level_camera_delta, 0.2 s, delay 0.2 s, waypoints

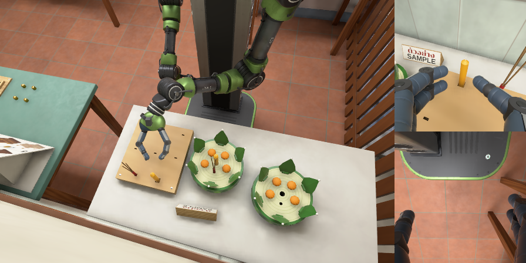R -210 1132 822, 0 100 1, -16 1 -99, 126, tips 0 -75 146, 12 74 147, -12 74 147. L -219 781 284, 3 41 -91, -100 0 -3, 35, tips 0 27 146, 12 -25 146, -12 -25 147. Base. Camera 1713, -8 90 43, 100 9 0

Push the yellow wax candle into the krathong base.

R500500500500500500500i500500500m500500500 L495508494499503501499i500500501m500500500 B500500500
